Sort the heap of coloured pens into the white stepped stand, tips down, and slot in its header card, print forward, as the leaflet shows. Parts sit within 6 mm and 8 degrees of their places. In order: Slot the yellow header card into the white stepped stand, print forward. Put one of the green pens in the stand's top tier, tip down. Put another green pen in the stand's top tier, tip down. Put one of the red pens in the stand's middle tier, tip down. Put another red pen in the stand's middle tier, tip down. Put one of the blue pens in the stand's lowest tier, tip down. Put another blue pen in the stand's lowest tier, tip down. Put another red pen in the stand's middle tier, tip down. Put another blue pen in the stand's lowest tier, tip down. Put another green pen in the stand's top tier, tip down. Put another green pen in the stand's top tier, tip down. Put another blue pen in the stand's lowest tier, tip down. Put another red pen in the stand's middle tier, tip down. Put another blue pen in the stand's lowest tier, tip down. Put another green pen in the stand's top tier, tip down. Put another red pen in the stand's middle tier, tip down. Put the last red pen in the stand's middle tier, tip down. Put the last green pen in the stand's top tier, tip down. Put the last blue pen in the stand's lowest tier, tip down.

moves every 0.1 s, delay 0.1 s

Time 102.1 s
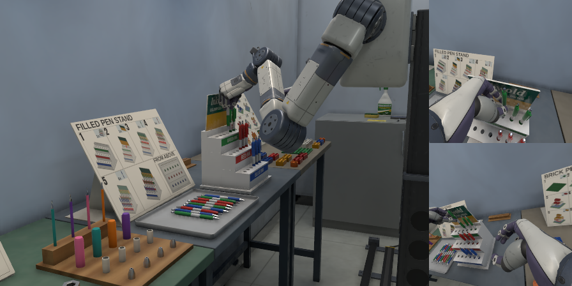C510 R566540667461557427415508552030t515524624i524569626m507569625r490540566l478539560e670465706 L511536622491582556599500516000t515464625i516442626m506456570r490459562l478460557e544545531

L499500498500503502500
L499501497500505503500
L499504498500504503500
L500507499
L500512500
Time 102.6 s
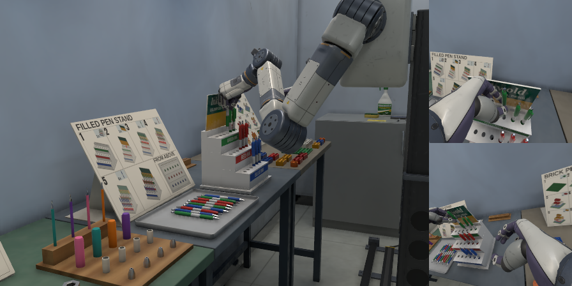C510 R566540667461557427415508552030t515524624i524569626m507569625r490540566l478539560e670465706 L510536622491582557599503511000t515464625i516442626m506456570r490459562l478460557e544545528

L500515500
L500520501498500499500
L499524502497500499500
L499524502497500499500e502502496
L500518501t500497499i501503499
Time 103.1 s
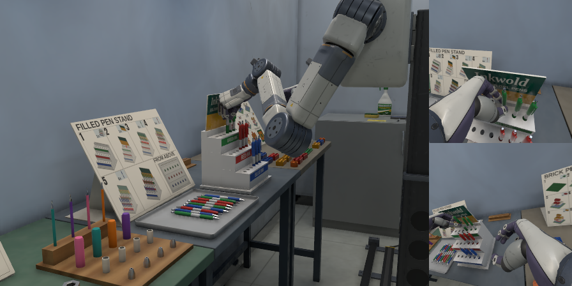C510 R566540667461557427415508552030t515524624i524569626m507569625r490540566l478539560e670465706 L510546622492584554599503511000t515464625i516442626m506456570r490459562l478460556e547546526

L500512500t500499500i500501500
L500507500t500501500i500499500
Lt500503500i499497500
Lt500505500i499495500
Lt500505500i499495500m500500502r500500502l500500501
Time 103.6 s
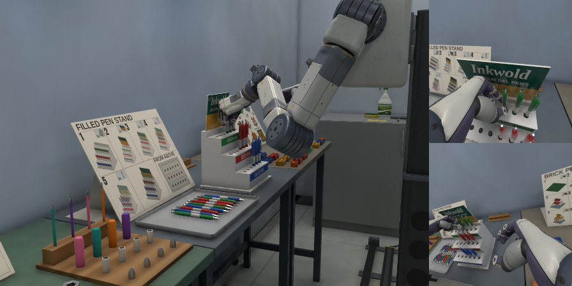C510 R566540667461557427415508552030t515524624i524569626m507569625r490540566l478539560e670465706 L510550622492584554599503511003t515466625i516441626m506456570r490459562l478460556e547547524

Lt500502500l500500502
Li500499499m500500502r500500502
L500498498m500500502r500500502
L501495494t500499500l501500501
L501493486499502501500
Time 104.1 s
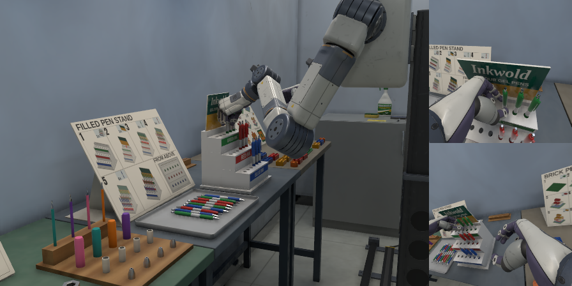C510 R566540667461557427415508552030t515524624i524569626m507569625r490540566l478539560e670465706 L510550622492584554599503511008t515469625i515438625m506456573r490459565l478460558e547547524

L500492476497506504500
L497495465494512509500
L493500455492518514500e489478433
L490507449489524518500
L489512446488527521500
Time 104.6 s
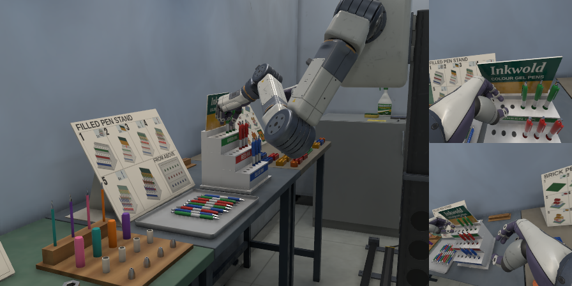C510 R566540667461557427415508552030t515524624i524569626m507569625r490540566l478539560e670465706 L509548606489587548598517492007t515469625i515437625m506456574r490459566l479460559e545543507

L489515445487529522500
L489517445486530522500
L488518446486530523500
L487521447485529524500
L487524450485528525500
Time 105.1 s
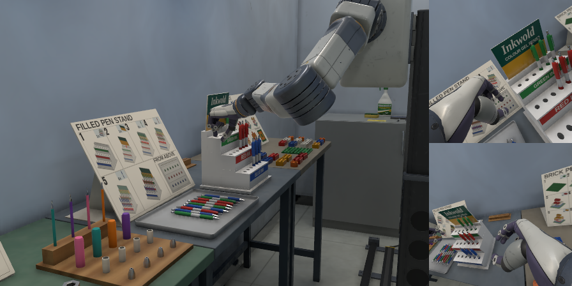C510 R566540667461557427415508552030t515524624i524569626m507569625r490540566l478539560e670465706 L502556579475590535570542442007t515469625i515437625m506456574r490459566l479460559e545517468

L485528452484527526500
L486530455485525525500
L487530458485524525500
L488531460485523524500
L486533458484523525500
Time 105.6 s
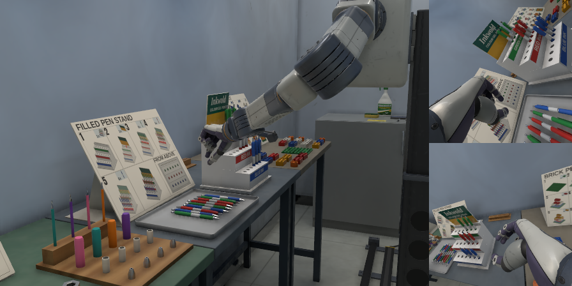C510 R566540667461557427415508552030t515524624i524569626m507569625r490540566l478539560e670465706 L494569557451582529518542411007t515469625i515437625m506456574r490459566l479460559e553503455

L485535454483524526500
L485535452483524526500e543543511
L486533454485522525500e531536515
L488531460487519521500e517527515
L489526468489516517500
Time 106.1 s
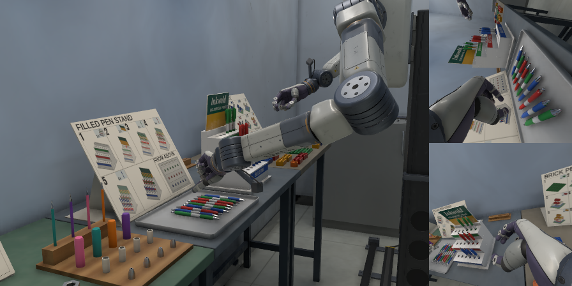C510 R566540667461557427415508552030t515524624i524569626m507569625r490540566l478539560e670465706 L487585534431564532469514406007t515469625i515437625m506456574r490459566l479460559e572520457

L492518479493511511500
L495511487496506506500
hold
hold
L500500500
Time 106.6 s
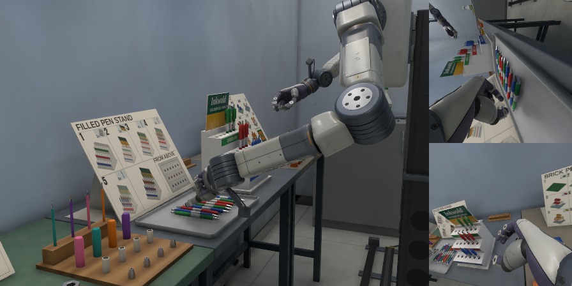C510 R566540667461557427415508552030t515524624i524569626m507569625r490540566l478539560e670465706 L484591527427557537455500411007t515469625i515437625m506456574r490459566l479460559e574526462

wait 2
L500505499500499500500
L501513499500498500500
L502518499500497500500
L501516500
L499512499
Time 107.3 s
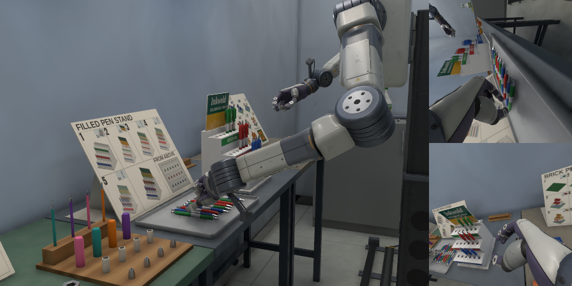C510 R566540667461557427415508552030t515524624i524569626m507569625r490540566l478539560e670465706 L484595526426557535457500410007t515469625i515437625m506456574r490459566l479460559e574528463

L498509497t500498500i500501500
L498507495t500494500i501504500
L498505495
Lt500494499i501504500
Lt500494500i500505500
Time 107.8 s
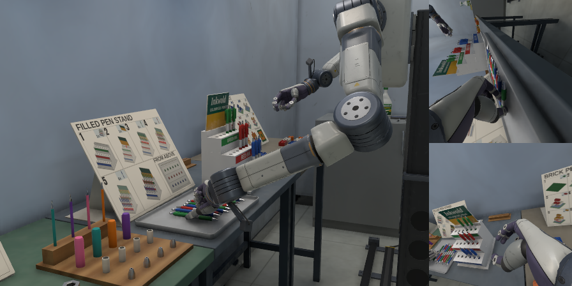C510 R566540667461557427415508552030t515524624i524569626m507569625r490540566l478539560e670465706 L483600525426557535458500409002t515464625i516440625m506456574r490459566l479460559e574531466

Lt500499499i500502499
Lt501496498i501505498m500501499r500500499l500500499
Lt501496498m500501497r500500497l500500498
Lt501494499i501507499m500500497
Li501506499m500500497r500500497l500500498
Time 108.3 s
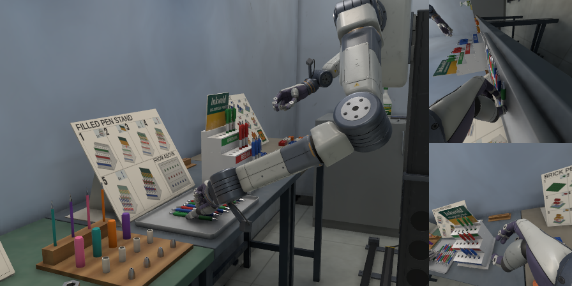C510 R566540667461557427415508552030t515524624i524569626m507569625r490540566l478539560e670465706 L483600525426557535458500409000t515463624i516440625m506456573r490459565l479460558e574531466

Lm500500497r500500497l500500498
hold
L500499499
L503495496499497499500
L507492492499494498500
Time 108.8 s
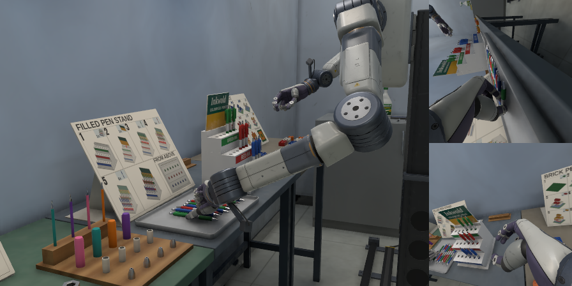C510 R566540667461557427415508552030t515524624i524569626m507569625r490540566l478539560e670465706 L483600524426557535458500409000t515462625i516440626m507456569r490459561l479460555e574531466

L515490485499488496500
L523491478499482494500
L527495475498479492500
L524500476497480490500t500496499i500504499
L516503482497485485500t500499500i500501500
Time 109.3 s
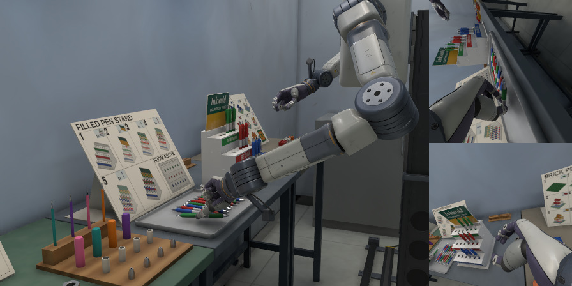C510 R566540667461557427415508551030t515524624i524569626m507569625r490540566l478539560e670465706 L491596516425564517479501402000t515462625i516441626m507456569r490459561l479460555e584522457

L507502490498491479500t500501500i500499500
L499501498498497473500t500503500i500497500
L494500500498499468500t500506500i499495500e432459499
L492499498498500464500t500507499i499496499m500500502r500500502l500500502e447479508
L493498497497499462500t500504499i500499499m500501503r500501503l500501502e463504516
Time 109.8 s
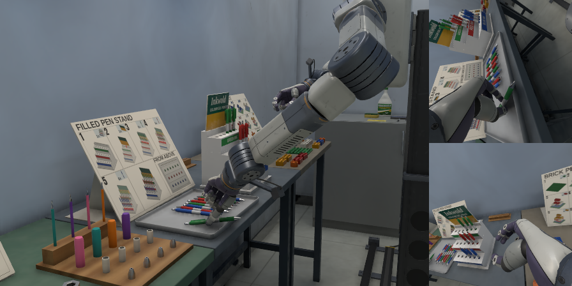C510 R566540667461557427415508552030t515524624i524569626m507569625r490540566l478539560e670465706 L496598511452588504493500400003t515466625i516438626m507456569r490459561l479460555e564501450

L493499498497499461500i500501500m500501503l501501503
L492500499497499461500t500499500i500501500m500500502r500500502l500500502
L491501501498500461500m500500502r500500502l500500502
L491502502498500462500
L493502503498500465500m500499502r500500502
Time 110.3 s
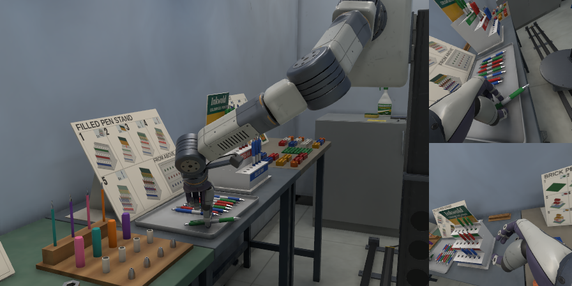C510 R566540667461557427415508552030t515524624i524569626m507569625r490540566l478539560e670465706 L494598509514599499494500400007t515469624i515437625m507457572r491460564l478461559e548510462

L495502502498500470500t500495500i500504500
L497501502498501479500
L498501503499501486500t500495500i501505500
Lt500496500i501505500
Lt500499499i500502499
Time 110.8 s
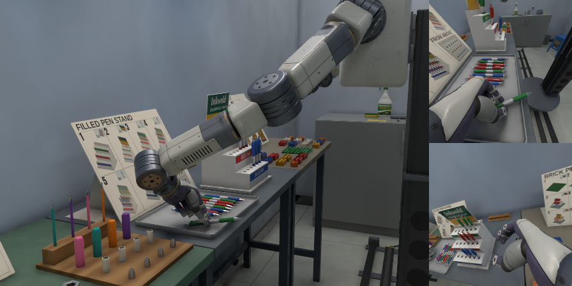C510 R566540667461557427415508552030t515524624i524569626m507569625r490540566l478539560e670465706 L493598510556583496494499400001t515465624i516440626m507456574r491460566l478461559e531520485

L501501500500500500500t500496498i500504498m500500498r499500498l501499499
Lm500500497r500500497l501499498
Lt501494499i501505499l501500497
Lm500500497r500500497l500500498
Lm500500497l500500498
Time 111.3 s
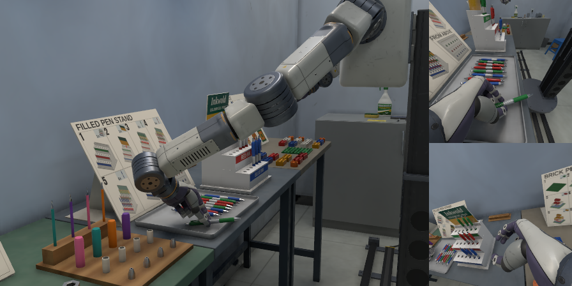C510 R566540667461557427415508552030t515524624i524569626m507569625r490540566l478539560e670465706 L494598510557582496494500400000t515464624i516441625m507456572r490460564l479460558e530520487

L500497500t500496499i500504499r500499498
L500493501t500497499r500499499
L501484506502501503500i500503499m500500501r500499500
L502474513505503506500l500500501
L505464524508506511500t500497499r500500501
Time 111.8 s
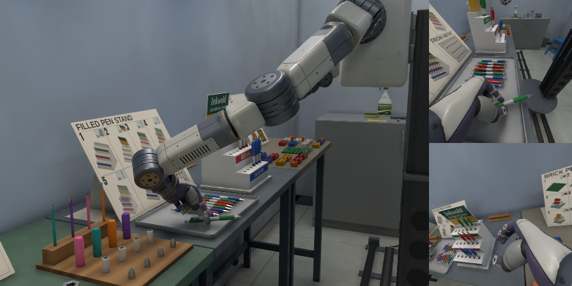C510 R566540667461557427415508552030t515524624i524569626m507569625r490540566l478539560e670465706 L493596511556583496493500400000t515464624i516441626m507456569r490459561l479460556e532519484

L507455535511509515500m499501501
L510451544514512519500r500500501l500500501
L511450550517513521500i500502500m500500501
L511450552518514523500t501498500r500500501
L511451553518514523500m500500501
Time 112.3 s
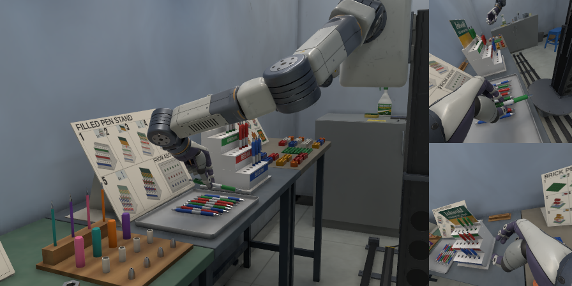C510 R566540667461557427415508552030t515524624i524569626m507569625r490540566l478539560e670465706 L496575528533594506475515404000t515464624i516441626m506457571r490459563l478460557e539510468

L510451552518514523500
L510453552518514523500e502500498
L509455553518514523500e499506504
L510459555519514523500t500498499e496512510
L510464558519514524500e493517516
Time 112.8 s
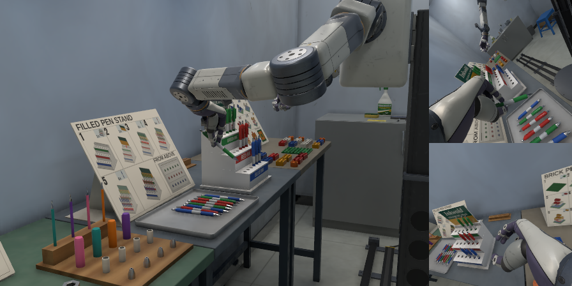C510 R566540667461557427415508552030t515524624i524569626m507569625r490540566l478539560e670465706 L500552555499595530445525420001t515464625i516441626m506457572r490459563l478460557e540508465

L510472560519514524500
L510477564519514525500
L510482565519514525500
L510486566518514525500
L509490564517514523500
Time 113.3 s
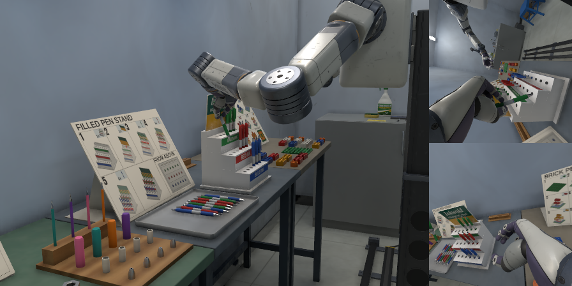C510 R566540667461557427415508552030t515524624i524569626m507569625r490540566l478539560e670465706 L504537586474574561419518444001t515464624i516441626m506457572r490459563l478460557e536518477

L508494557515512520500
L506499546512509516500
L504502532509506511500
L502504520505503506500
L501503509502502503500
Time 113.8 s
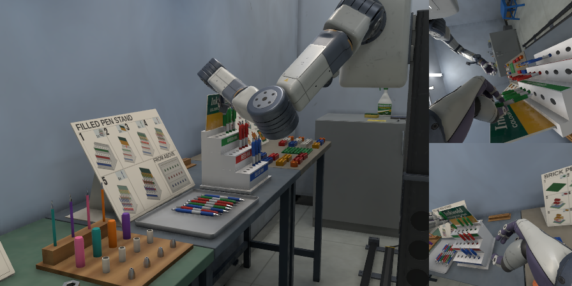C510 R566540667461557427415508552030t515524624i524569626m507569625r490540566l478539560e670465706 L508534613468549581407501463001t515464624i516441626m506457572r490459563l478460557e533529496

L501502504
L500501500500500500500
hold
hold
L499503499500499499500
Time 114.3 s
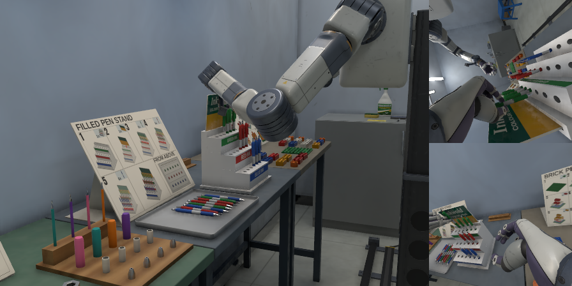C510 R566540667461557427415508552030t515524624i524569626m507569625r490540566l478539560e670465706 L508535615468546583407500464001t515464624i516441626m506457572r490459563l478460557e533530498

L499506498501499498500
L499512498
L500516499500500499500
L500523501498500499500
L499527503496500498500
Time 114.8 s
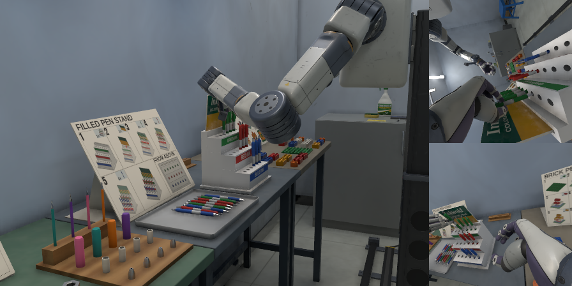C510 R566540667461557427415508552030t515524624i524569626m507569625r490540566l478539560e670465706 L508539615468546583407502463001t515464624i516441626m506457572r490459563l478460557e534532497

L499525502
L499519501
L500512500t500499500i500501500
L500506500t500501500i500499500
Lt500504500i500497500
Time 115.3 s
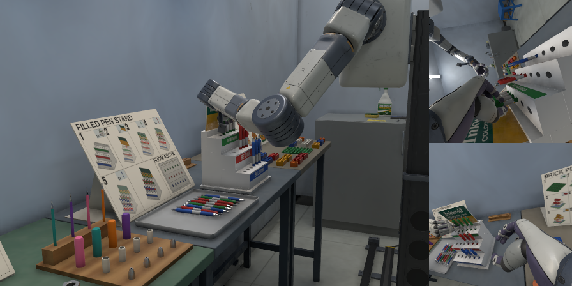C510 R566540667461557427415508552030t515524624i524569626m507569625r490540566l478539560e670465706 L507549615469550581407502463001t515464624i516441626m506457572r490459563l478460557e536534499

Lt500506500i499495500
Lt500506500i499494499m500500501r500500501l500500501
Lt500503500i499496499m500500502r500500502
Li500498500l500500502
Lt500498500i500501500r500500502
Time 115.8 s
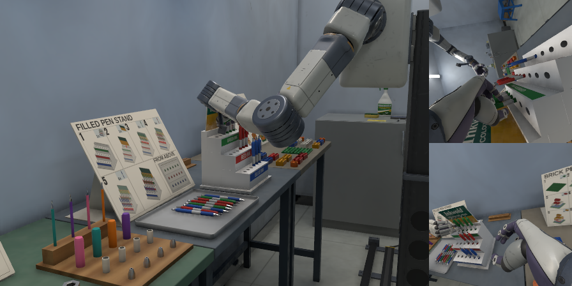C510 R566540667461557427415508552030t515524624i524569626m507569625r490540566l478539560e670465706 L507550615469550581407502463010t515471624i515436625m506456573r490459564l478460558e536534499

L501498497r500500501
L502495493t500497500m500500499r500500499l501500500
L502494482500498500500t500499500i500502500m500500499r499500500e508498484
L500496470500495499500m500500501
L495503456500490498500m500500501r500500501
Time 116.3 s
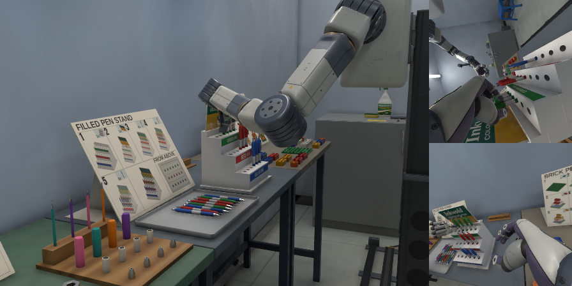C510 R566540667461557427415508552030t515524624i524569626m507569625r490540566l478539560e670465706 L508548611468550580408502462006t515468624i515437626m506457573r490459565l479460559e537533496

L488513446501486497500
L483523438501483496500
L480529435501481495500
L479533435500481496500
L479537436498481498500e537491470
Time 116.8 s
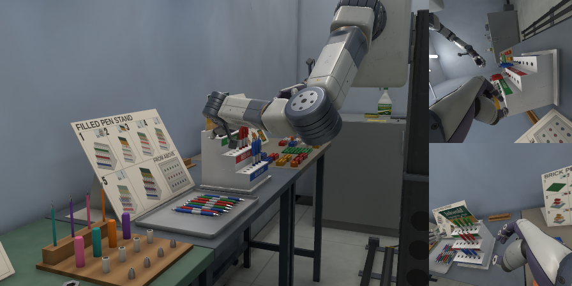C510 R566540667461557427415508552030t515524624i524569626m507569625r490540566l478539560e670465706 L500557582451552570421508439006t515468624i515438626m506457574r490459566l479460559e551528474

L480539438497482499500
L482541440496482500500
L482544440495482501500
L483544441494483501500
L484540447495485501500
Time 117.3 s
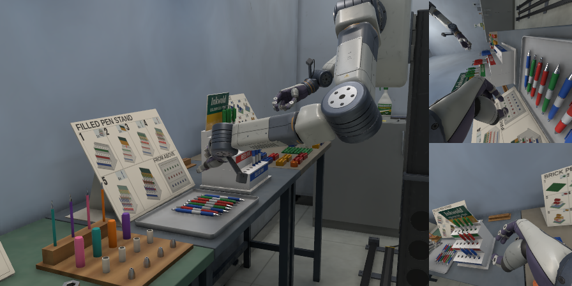C510 R566540667461557427415508552030t515524624i524569626m507569625r490540566l478539560e670465706 L490577551433556549443505418006t515468624i515438626m506457574r490459566l479460559e567525463

L487535455496488501500
L490528466497491500500
L494518478498495500500
L497510489499497500500
hold
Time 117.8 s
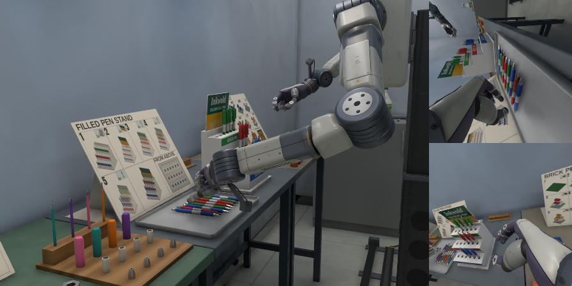C510 R566540667461557427415508552030t515524624i524569626m507569625r490540566l478539560e670465706 L484591533426557536456500410006t515468624i515438626m506457574r490459566l479460559e574528464

hold
hold
hold
L500501500
L499508501500498500500
L499515501500497500500
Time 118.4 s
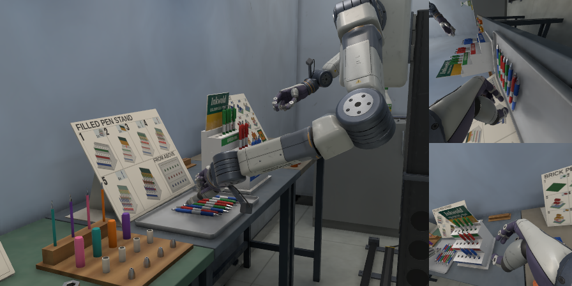C510 R566540667461557427415508552030t515524624i524569626m507569625r490540566l478539560e670465706 L484592532426557535457500409006t515468624i515438626m506457574r490459566l479460559e575529464

L500517501500497500500
L500514500
L499511498
L498508495t500495500i501505500
L498506495
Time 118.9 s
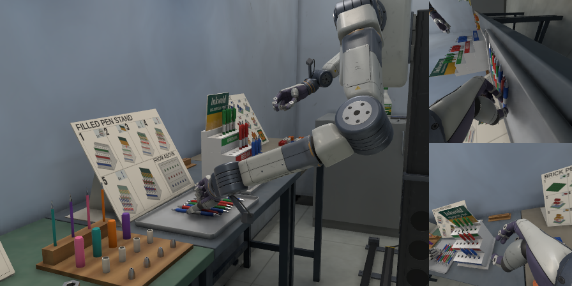C510 R566540667461557427415508552030t515524624i524569626m507569625r490540566l478539560e670465706 L484599532425557532460500408006t515468624i515438626m506457574r490459566l479460559e576533467

L499504496t500495500i501506500
Li500506500
L500502499t500497499i500505499m500500499r500500499
Lt501496499i501505498m500500497r500500497l500500498
Lt501496498
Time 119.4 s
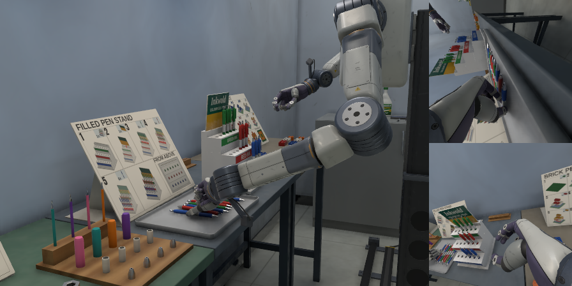C510 R566540667461557427415508552030t515524624i524569626m507569625r490540566l478539560e670465706 L483600531425557533460500408000t515465625i516442626m506457574r490459566l479460559e576533468

Lm500500497r500500497l500500497
Lm500500497r500500497
hold
L500501499
L500500499
L502497498500499499500
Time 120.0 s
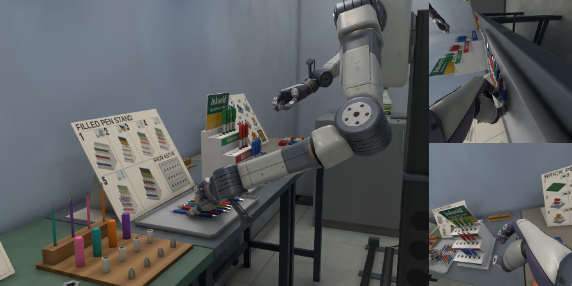C510 R566540667461557427415508552030t515524624i524569626m507569625r490540566l478539560e670465706 L483600531425557532460500408000t515464624i516442626m506456569r490460561l479460556e576533468

L505493495500497499500
L511490489499493497500e516490486
L520490480499487495500e525483480
L527493474498483494500
L531497471498481493500
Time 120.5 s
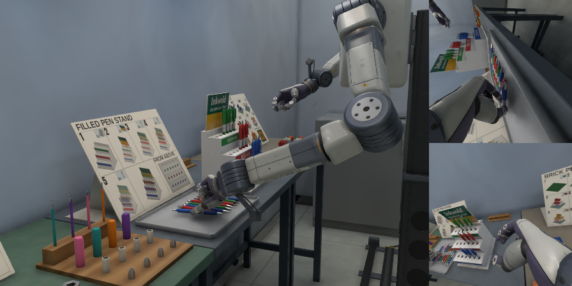C510 R566540667461557427415508552030t515524624i524569626m507569625r490540566l478539560e670465706 L487597526424561525469500405000t515464624i516442626m506456569r490460561l479460556e581530463

L525501475498483489500t500498500i500502499
L516503483498488484500t500499500i500499500
L505502492498493478500t500502500i500498500
L498501499498497471500t500504500i500496500
L494499499498499466500e429458499
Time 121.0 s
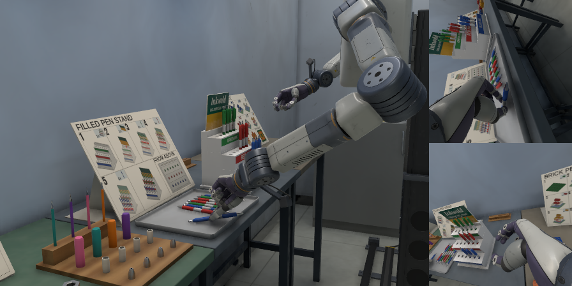C510 R566540667461557427415508552030t515524624i524569626m507569625r490540566l478539560e670465706 L498597516436577505492501400001t515465624i516441626m506456569r490460561l479460556e578511451

L492499497497500463500t500502500i499497500m500500501r500500501e448482510
L493499498497500461500m500500502r500500502l500500502e465508517
L492499499497500460500
L492500500497499460500m500500502r500500502
L491501501497500460500m500500502r500500502l500500502
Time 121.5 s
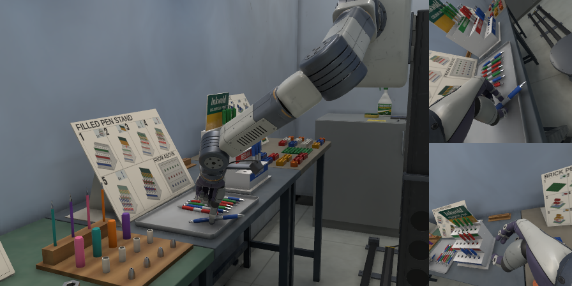C510 R566540667461557427415508552030t515524624i524569626m507569625r490540566l478539560e670465706 L497598515492600501493500400006t515468624i515438626m506456571r490460563l478461557e553505456

L492502501498500462500m500500502
L493502502498500465500m500500502r500500502
L495502503498500473500t500496500i501506500m500500502
L497501503499501481500
L499501502500501489500t500496500i501506500
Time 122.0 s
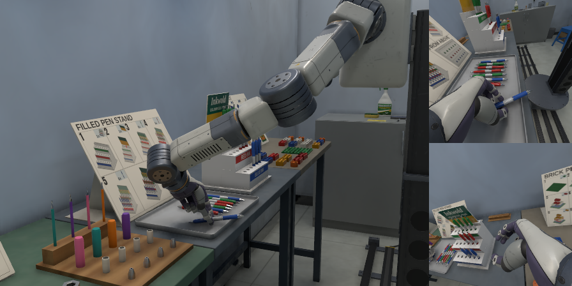C510 R566540667461557427415508552030t515524624i524569626m507569625r490540566l478539560e670465706 L496598515549587497494500400005t515468624i515438626m507457573r490460565l478461559e536519478

L500501501t500498500i500505500
L500501501500500499500t501497499i501505498m500500499r500500499
Lt501496499m500500497r500500497l501500498
Lt501493499i501506498
Lm500500497r500500497l501500497
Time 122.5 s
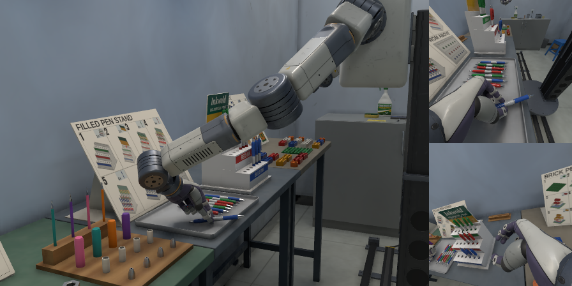C510 R566540667461557427415508552030t515524624i524569626m507569625r490540566l478539560e670465706 L496598515558582496494500400001t515466624i516444626m507456573r490460565l478461559e532521485

Lt500494499m500500497
L500500500r499499498
L501496501t500495499i501505499
L502489503501501502500t500496499i500504499r500499500
L505479511504503506500m500500501r500500501
